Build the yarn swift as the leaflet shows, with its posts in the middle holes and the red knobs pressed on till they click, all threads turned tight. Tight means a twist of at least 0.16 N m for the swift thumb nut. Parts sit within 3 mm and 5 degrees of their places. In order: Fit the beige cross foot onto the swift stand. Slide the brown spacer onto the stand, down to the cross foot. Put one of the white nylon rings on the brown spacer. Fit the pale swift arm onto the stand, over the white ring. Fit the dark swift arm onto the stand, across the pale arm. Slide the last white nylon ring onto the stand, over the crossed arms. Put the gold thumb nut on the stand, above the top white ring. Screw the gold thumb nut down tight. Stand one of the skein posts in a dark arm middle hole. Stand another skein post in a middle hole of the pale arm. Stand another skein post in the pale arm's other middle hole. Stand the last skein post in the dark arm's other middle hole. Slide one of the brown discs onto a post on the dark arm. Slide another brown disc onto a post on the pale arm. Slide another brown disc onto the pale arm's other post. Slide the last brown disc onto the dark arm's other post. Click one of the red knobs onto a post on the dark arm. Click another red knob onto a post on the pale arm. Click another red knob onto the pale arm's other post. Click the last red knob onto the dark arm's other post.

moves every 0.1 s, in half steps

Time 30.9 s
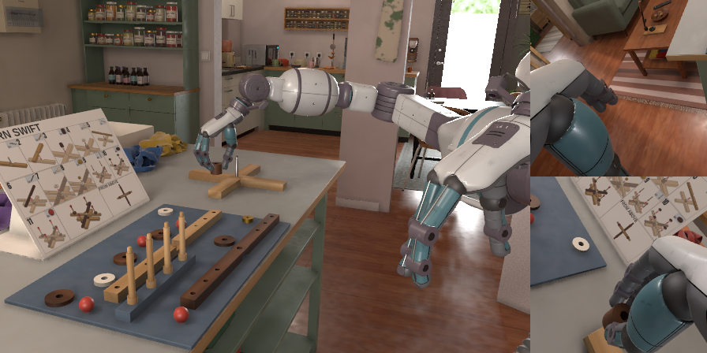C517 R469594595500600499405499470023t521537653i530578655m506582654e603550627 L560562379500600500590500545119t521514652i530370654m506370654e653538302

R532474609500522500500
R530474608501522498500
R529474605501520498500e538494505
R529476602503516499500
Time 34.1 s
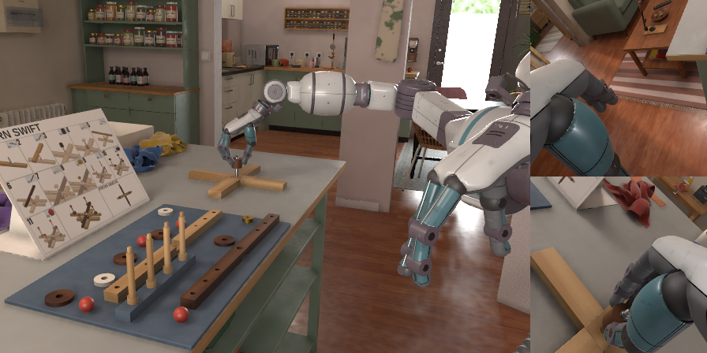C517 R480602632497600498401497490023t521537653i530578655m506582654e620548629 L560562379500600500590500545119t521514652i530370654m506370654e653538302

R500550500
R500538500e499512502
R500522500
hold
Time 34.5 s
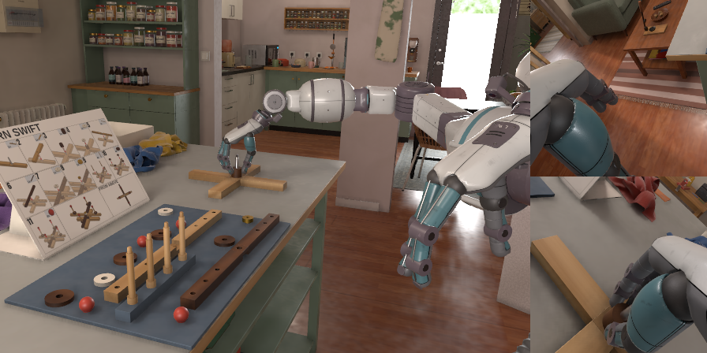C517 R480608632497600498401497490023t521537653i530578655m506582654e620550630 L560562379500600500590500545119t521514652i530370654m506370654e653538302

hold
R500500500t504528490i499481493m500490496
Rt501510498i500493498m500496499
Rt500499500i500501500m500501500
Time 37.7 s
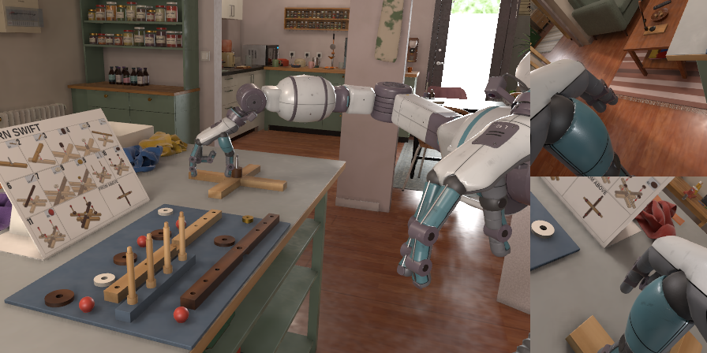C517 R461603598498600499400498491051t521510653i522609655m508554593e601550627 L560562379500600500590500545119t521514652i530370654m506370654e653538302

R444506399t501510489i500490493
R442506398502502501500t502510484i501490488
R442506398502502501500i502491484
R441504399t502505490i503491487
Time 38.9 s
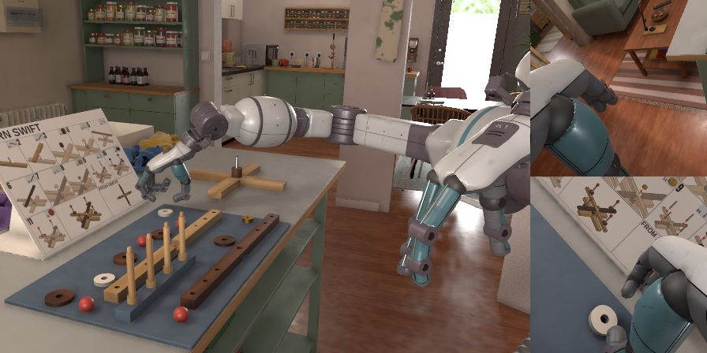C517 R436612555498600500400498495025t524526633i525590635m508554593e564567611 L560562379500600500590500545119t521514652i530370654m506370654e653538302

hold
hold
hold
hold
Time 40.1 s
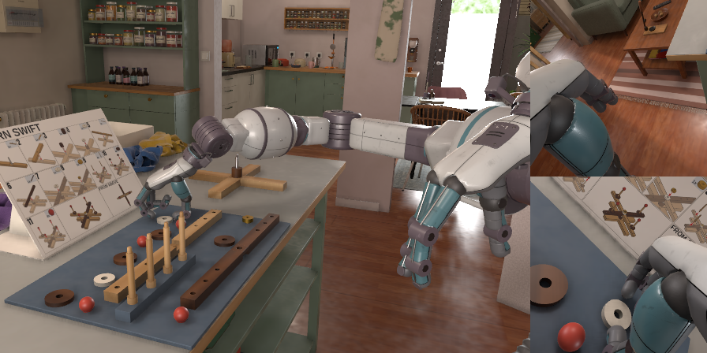C517 R439620541497600500400497502024t524527633i525589635m508554593e560570609 L560562379500600500590500545119t521514652i530370654m506370654e653538302

R501518503
R500504500i501495500
Rt500500501i500498500
Rt501505498i501493497m500500498
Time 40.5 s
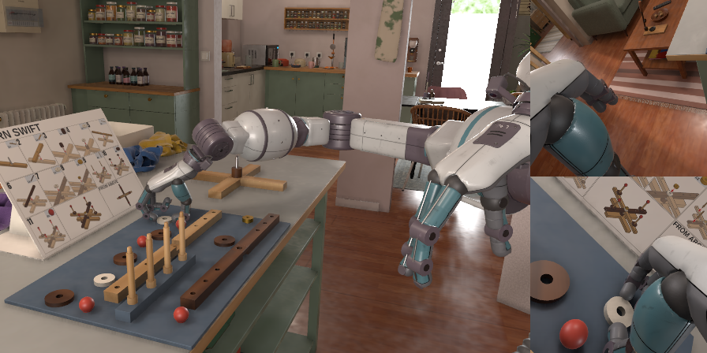C517 R439621541496600500400496502019t524530633i526585635m508554593e560570609 L560562379500600500590500545119t521514652i530370654m506370654e653538302

Rt502513496i502486494m500499496
Rt502520493i503480491
Rm500500496
R499500502t502522492i504479491m500500496
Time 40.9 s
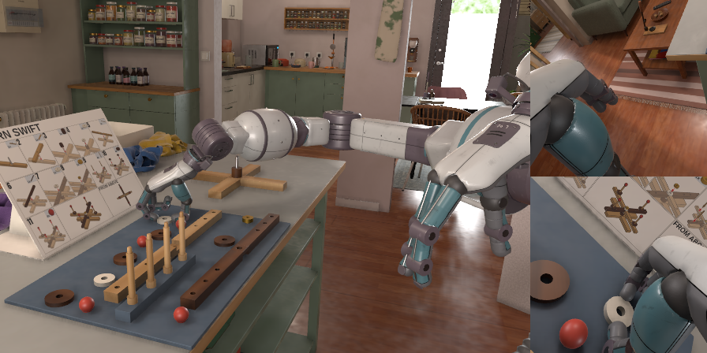C517 R439621541497600500400497502017t525532633i526584635m508554588e560570609 L560562379500600500590500545119t521514652i530370654m506370654e653538302

R502484508i504478490m500500496
R507464520m500500496
R520450547t501522491m500500496
R532450575498502499500
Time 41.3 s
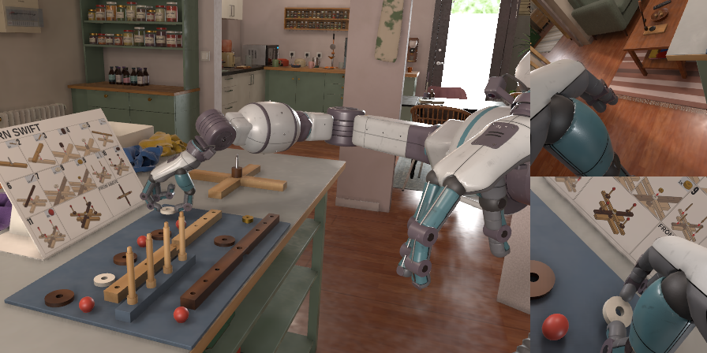C517 R441614547496600500400496502016t526532634i525583635m508554583e563568611 L560562379500600500590500545119t521514652i530370654m506370654e653538302

R540458594497504501500t500522490m500500497
R543468601497504501500e575458543
R543476601500506500500m500501498e576466539
R541478600e573468533
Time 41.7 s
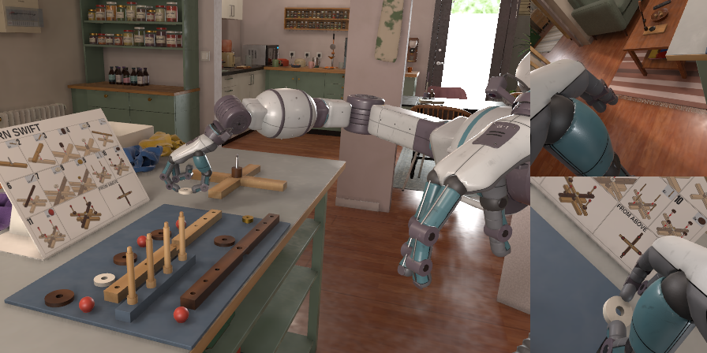C517 R450607567496600499400496505016t526532633i525583635m508555580e578559619 L560562379500600500590500545119t521514652i530370654m506370654e653538302

R543478601498506499500m500502498e573462529
R545480602498506499500
R543478601498506499500
R541476600
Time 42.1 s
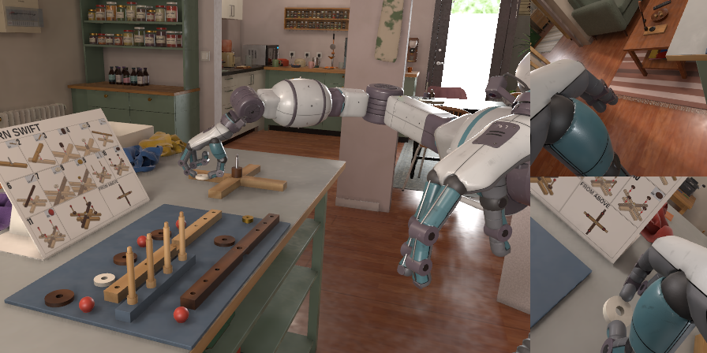C517 R459603587496600499400496509017t526532633i525584635m508556578e594552625 L560562379500600500590500545119t521514652i530370654m506370654e653538302

R543478601500506500500e567476516
R543478601500506500500e563482514
R543478601498506499500
R543478601499506497500
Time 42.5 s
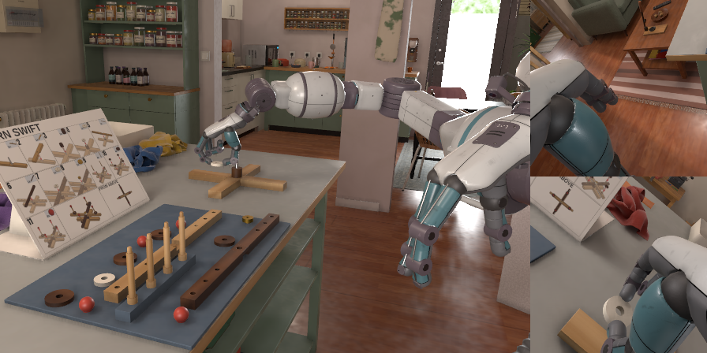C517 R468598608496600498401496513017t526532633i525584636m508556578e607547627 L560562379500600500590500545119t521514652i530370654m506370654e653538302

R543478601
R542480598500504500500e549494506
R540482594500504500500
R535488585
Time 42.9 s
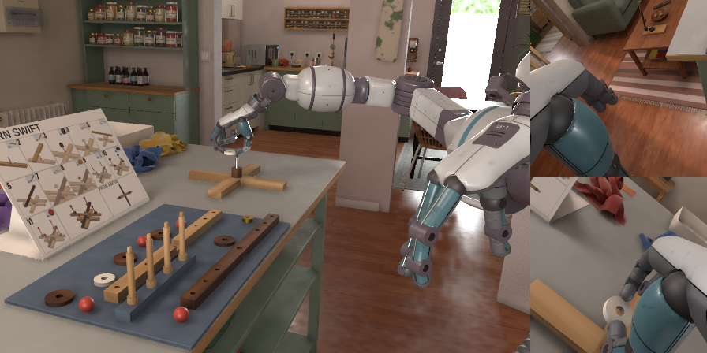C517 R476594628496600498401496515017t526532633i525584636m508556578e617545629 L560562379500600500590500545119t521514652i530370654m506370654e653538302

R527502563
R517514536
R506512515
hold
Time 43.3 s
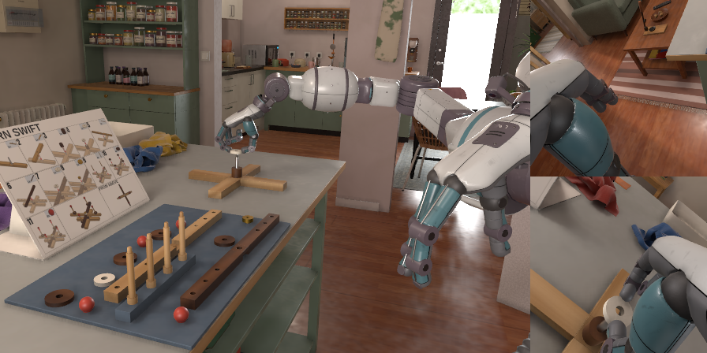C517 R479596634496600498401496515017t526532633i525584636m508556578e621545629 L560562379500600500590500545119t521514652i530370654m506370654e653538302

hold
hold
R502500501508500498500
R504502502514500496500
hold
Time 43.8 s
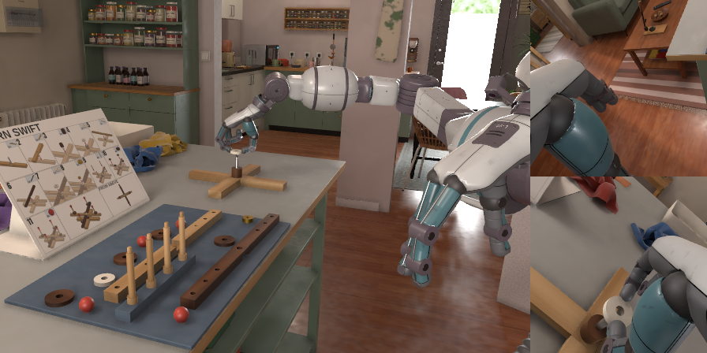C517 R480596635497600503401497515017t526532633i525584636m508556578e621544629 L560562379500600500590500545119t521514652i530370654m506370654e653538302

R503500499
Rt499521491
hold
hold
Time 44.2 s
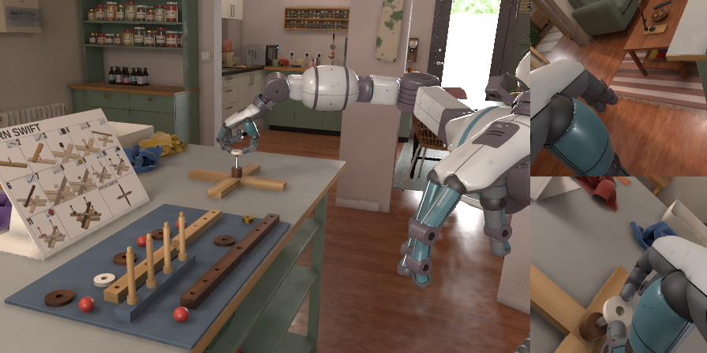C517 R480596635498600505401497515017t525532634i525584636m508556578e621543629 L560562379500600500590500545119t521514652i530370654m506370654e653538302

R498502499
R498504499
R500508500
R500510500
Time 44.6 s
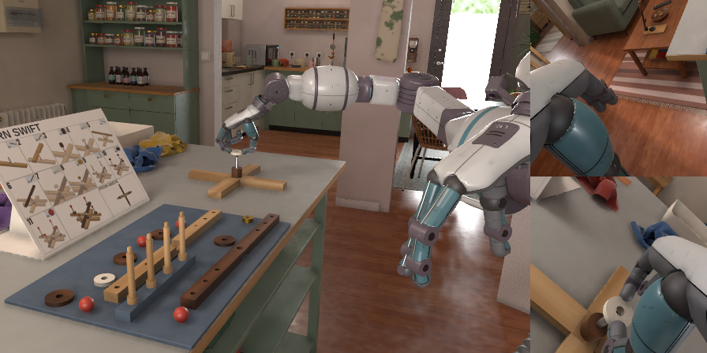C517 R480597635498600504401497515017t525532634i525584636m508556578e621543629 L560562379500600500590500545119t521514652i530370654m506370654e653538302

R500512500
R500514500
R500514500
R500512500
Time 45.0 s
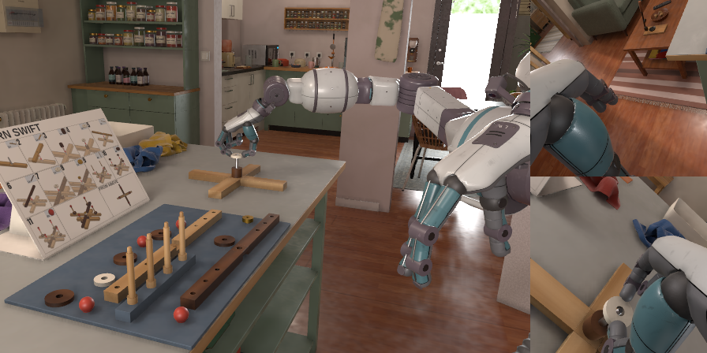C517 R480599635498600504401497515017t525532634i525584636m508556578e621543629 L560562379500600500590500545119t521514652i530370654m506370654e653538302

R500512500
hold
R500504500
hold
hold
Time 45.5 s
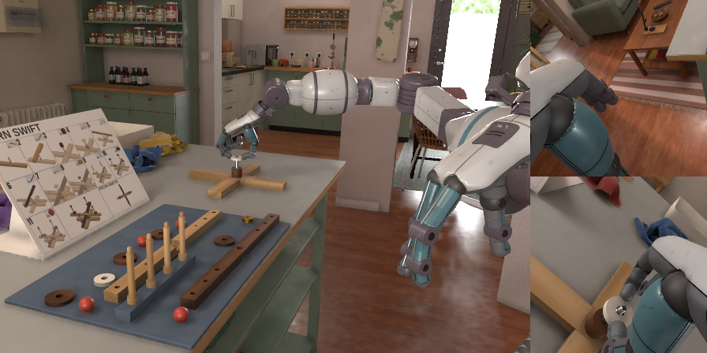C517 R480601635498600505401497515017t525532634i525584636m508556578e621543629 L560562379500600500590500545119t521514652i530370654m506370654e653538302

R500504500
R502518501
R502534501e499510502
R501538503
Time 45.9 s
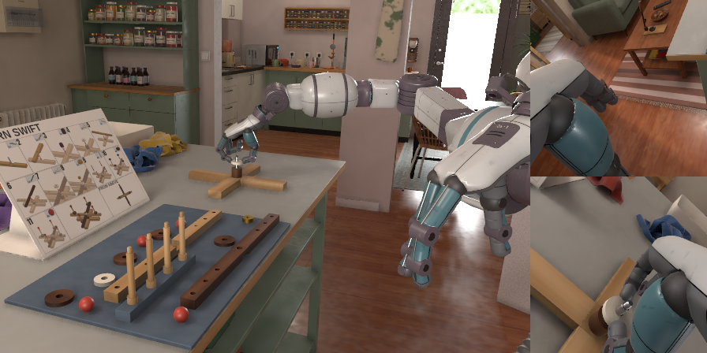C517 R480605635498600505401497515017t524533634i525583636m508556578e621544629 L560562379500600500590500545119t521514652i530370654m506370654e653538302

R499530502
R500516500
hold
R500506500
hold
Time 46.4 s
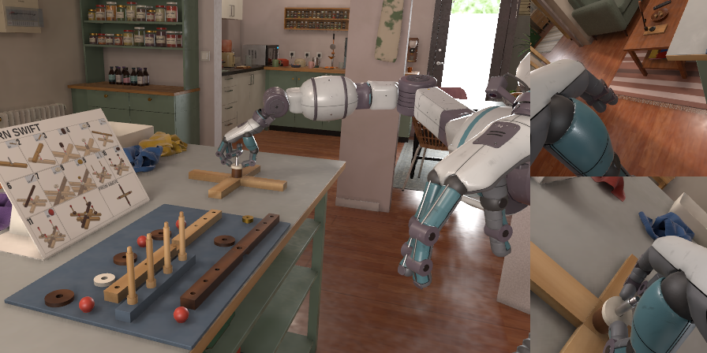C517 R480608635498600504401497515017t524533633i525583636m508556578e621545629 L560562379500600500590500545119t521514652i530370654m506370654e653538302

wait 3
R499508502
R499512502
hold
R499502502
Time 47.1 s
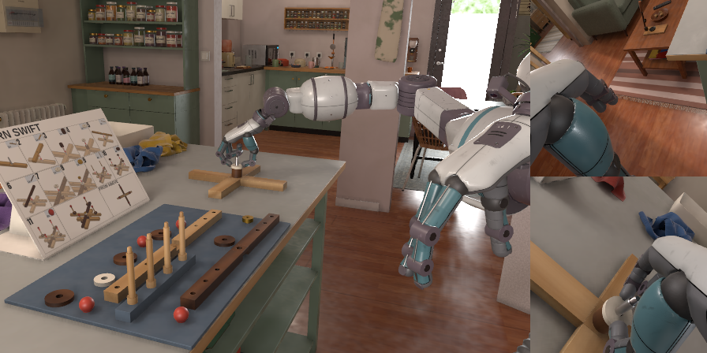C517 R480608635498600504401497515017t524533633i525583636m508556578e620545629 L560562379499600500590500545119t521514652i530370654m506370654e653538302

hold
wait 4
R500504500
R500506500
R500508500
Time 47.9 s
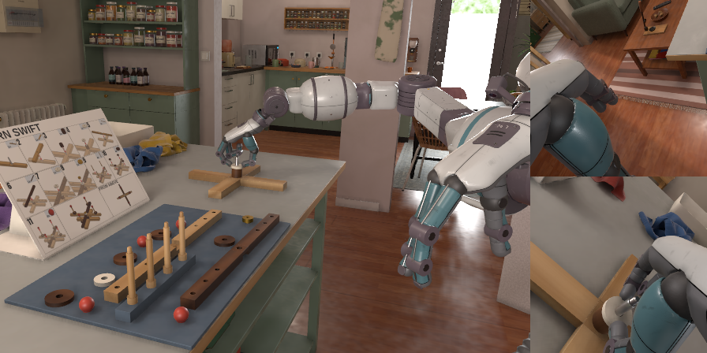C517 R480608635498600504401497515017t524533633i525583636m508556578e621545629 L560562379500600500590500545119t521514652i530370654m506370654e653538302

hold
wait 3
R498508499
R498512499
R500514500
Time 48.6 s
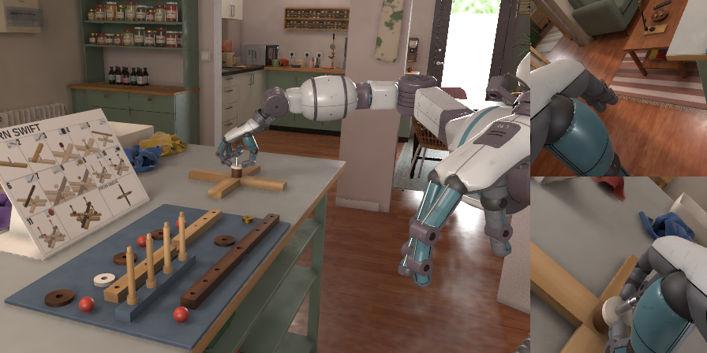C517 R480608635498600504401497515017t524533633i525583636m508556578e620545629 L560562379499600500590500545119t521514652i530370654m506370654e653538302

hold
R497502501
hold
hold
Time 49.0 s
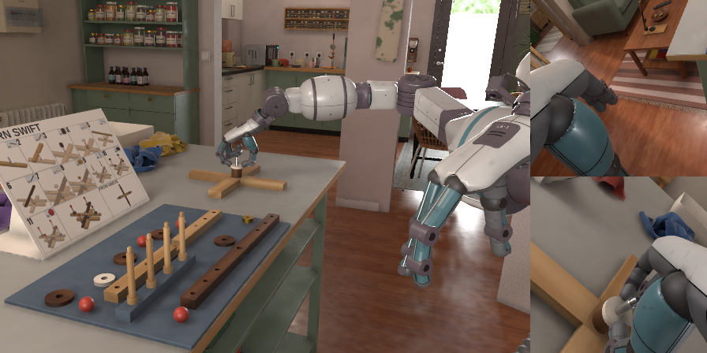C517 R480608635498600504401497515017t524533633i525583636m508556578e620545629 L560562379500600500590500545119t521514652i530370654m506370654e653538302

hold
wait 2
R500506500
R501508498
hold
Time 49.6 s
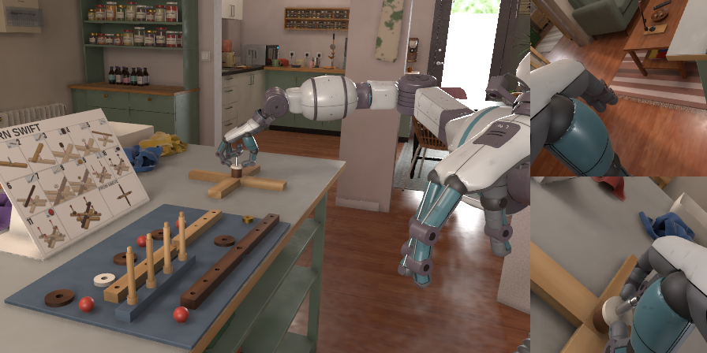C517 R480608635498600504401497515017t524533633i525584636m508556578e620544629 L560562379500600500590500545119t521514652i530370654m506370654e653538302

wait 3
R499506502
R499508502
R499512502
hold
R499502502
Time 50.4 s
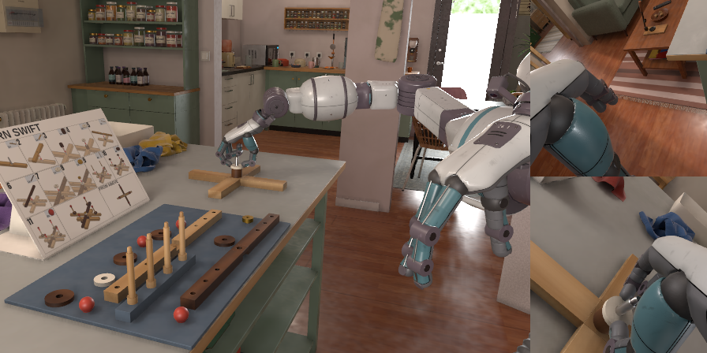C517 R480608635498600504401497515017t524533633i525584636m508556578e620544629 L560562379499600500590500545119t521514652i530370654m506370654e653538302

hold
hold
hold
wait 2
R502506501
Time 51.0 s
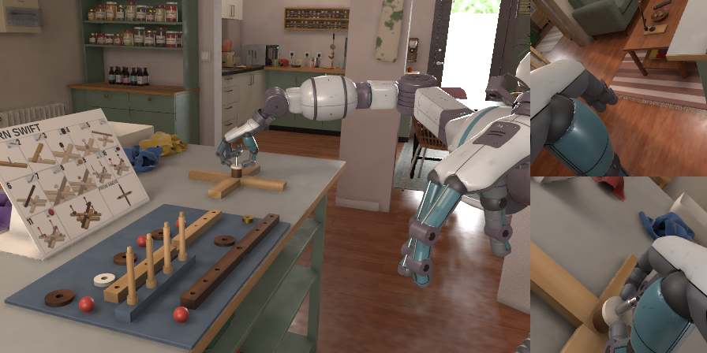C517 R480608635498600504401497515017t524533633i525583636m508556578e620544629 L560562379500600500590500545119t521514652i530370654m506370654e653538302

R502508501
hold
R499508502
hold
hold
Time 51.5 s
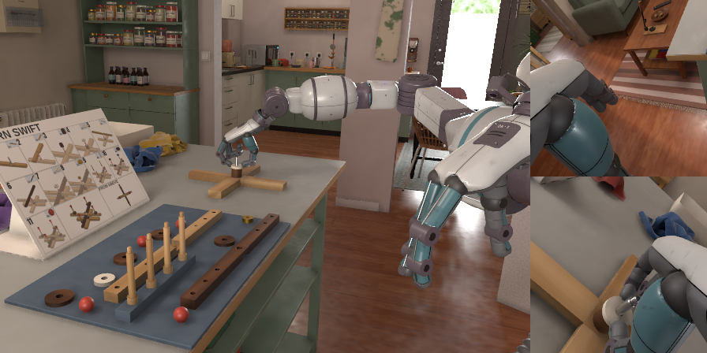C517 R480608635498600504401497515017t524533633i525584636m508556578e620544629 L560562379500600500590500545119t521514652i530370654m506370654e653538302

R499492502
R499476502
R499460502
R502454501
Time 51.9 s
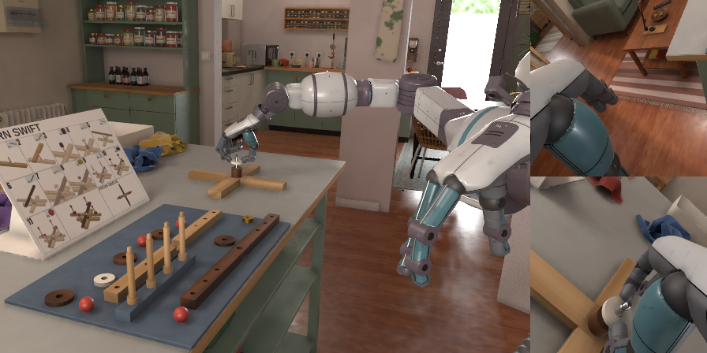C517 R480603635498600504401497515017t524533634i525583636m508556578e621544629 L560562379500600500590500545119t521514652i530370654m506370654e652538302

R500458500
R500466500
R500478500
R500492500
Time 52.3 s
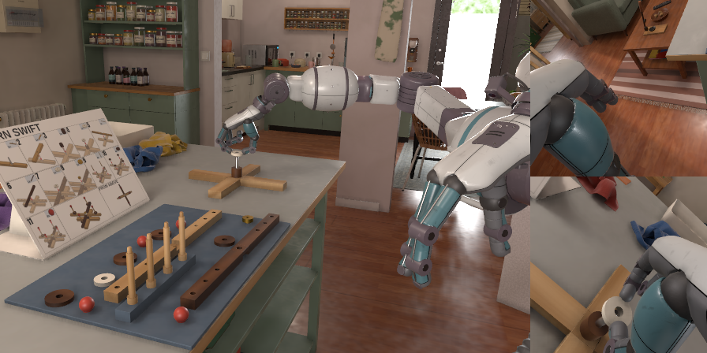C517 R480597635498600505401497515017t524533634i525583636m508556578e621542629 L560562379500600500590500545119t521514652i530370654m506370654e653538302

hold
hold
hold
R498496499499500490500
R498492499498500483500
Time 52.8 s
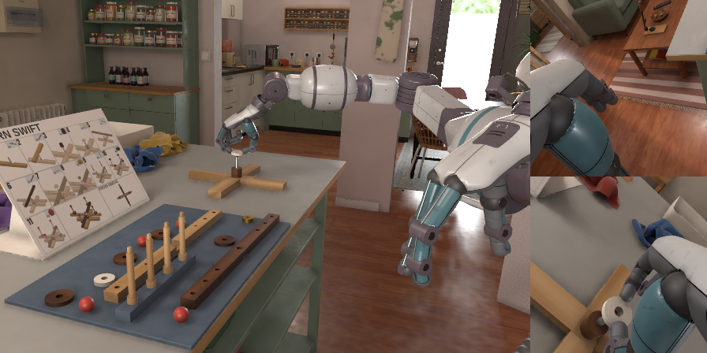C517 R480596635502600504401501515017t524533634i525583636m508556578e620542628 L560562379500600500590501545119t521514652i530370654m506370654e652538302

R496492498499500486500
hold
hold
hold
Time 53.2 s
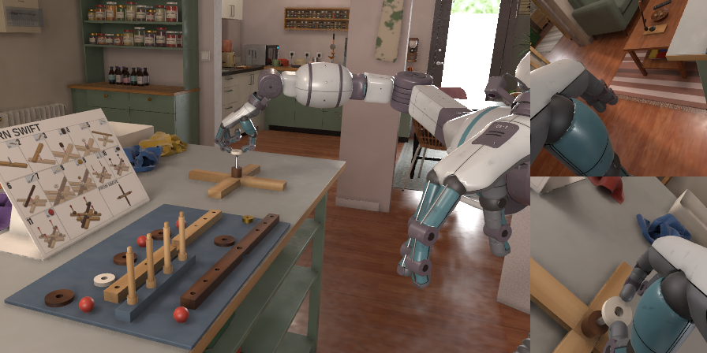C517 R480595635506600504401505515017t524533634i525583636m508556578e616542628 L560562379500600500590500545119t521514652i530370654m506370654e653538302

hold
hold
R499504502
hold
R499508502
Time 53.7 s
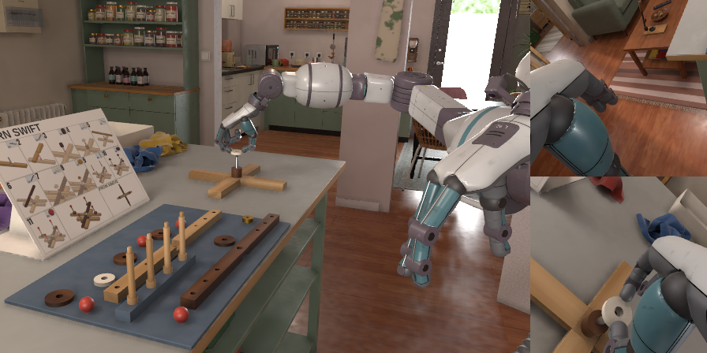C517 R480596635506600504401505515017t524533634i525583636m508556578e616542628 L560562379500600500590500545119t521514652i530370654m506370654e653538302

R499510502
R500514500
R500512500
R500512500
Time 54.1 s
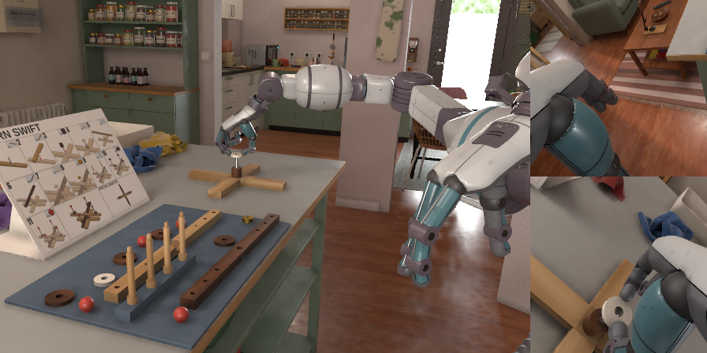C517 R480598635506600504401505515017t524533634i525583636m508556578e616542628 L560562379500600500590500545119t521514652i530370654m506370654e653538302

R500512500
R500512500e499508502
R500510500
hold
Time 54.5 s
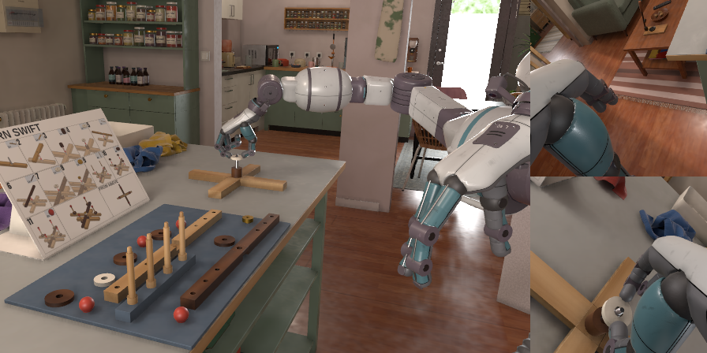C517 R480600635506600504401506515017t524533634i525583636m508556578e616543628 L560562379500600500590500545119t521514652i530370654m506370654e653538302

hold
Rt502521490
hold
R499506502
R499520502
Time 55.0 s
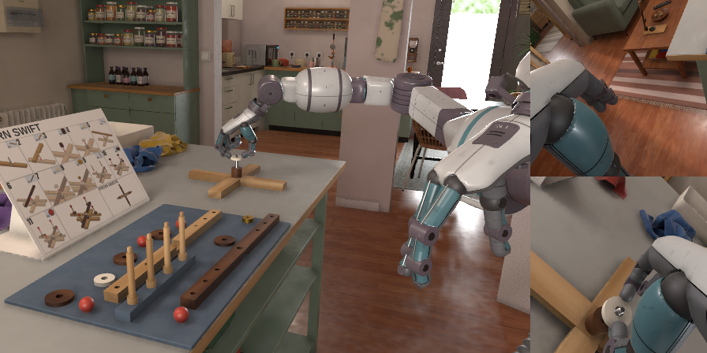C517 R480601635506600504401505515017t524533634i525583636m508556578e616543628 L560562379500600500590500545119t521514652i530370654m506370654e653538302

R500536500
R500538500
R500530500
R500516500
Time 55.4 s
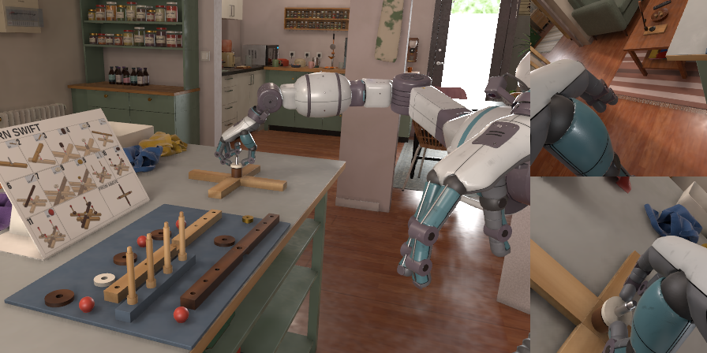C517 R480607635506600504401505515017t524532634i525583636m508556578e616544628 L560562379500600500590500545119t521514652i530370654m506370654e653538302

hold
hold
hold
R500500500t502515494i503484493
Rt501505498i501495498
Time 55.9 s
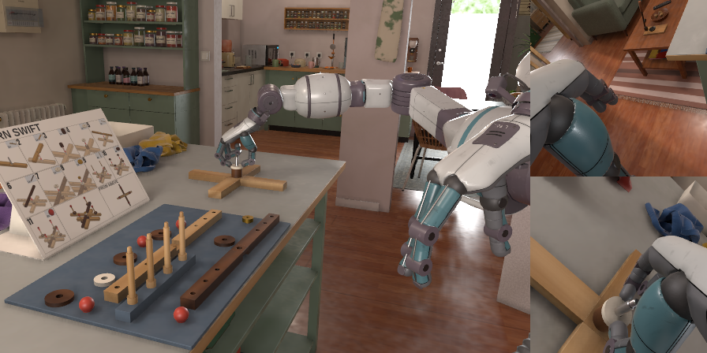C517 R480608635506600504401505515017t524533634i525583636m508556578e616544628 L560562379500600500590500545119t521514652i530370654m506370654e653538302

R500498500t500499500i500501500
hold
Rt500499500
R499498497t500498500i500501500
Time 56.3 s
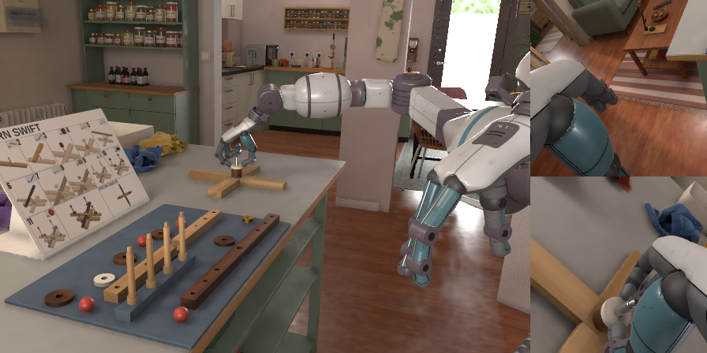C517 R480608635506600504401505515018t524532634i525584636m508556578e616544628 L560562379500600500590500545119t521514652i530370654m506370654e653538302

R498478483t500496500i500504500
R494458465t500495500i499506500m500499505
R490456440m500499507
R486472429500502500500m500500507e483500498
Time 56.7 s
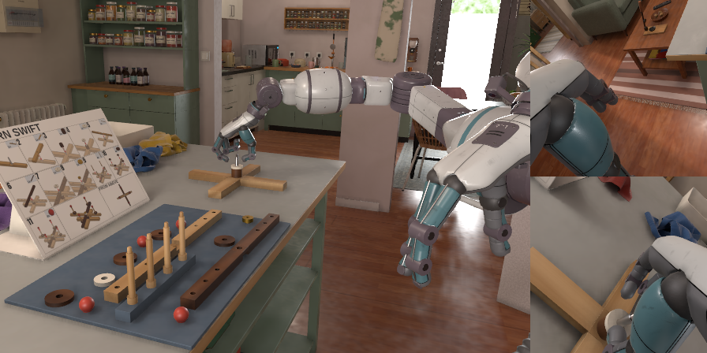C517 R479601629506600504401505516025t524527634i525590636m508555583e615542628 L560562379500600500590500545119t521514652i530370654m506370654e652538302

R491490450i500501499m500500507
R495496479m500500507
R500500500m500499506
hold
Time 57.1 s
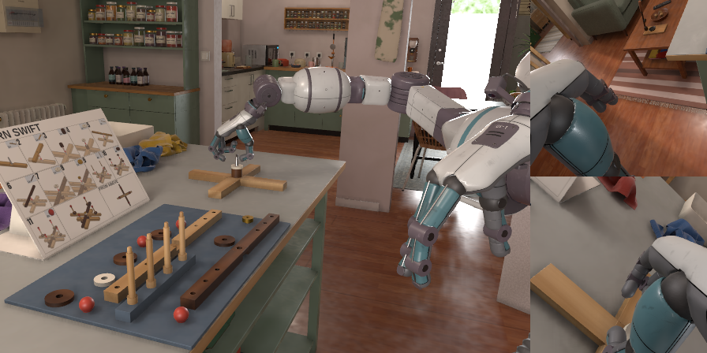C517 R477600622506600504401505516026t524526634i525590635m508555591e614543628 L560562379500600500590500545119t521514652i530370654m506370654e653538302

hold
hold
Rt500500501i500501503m500500501
Rt501494509i500509512m499501514
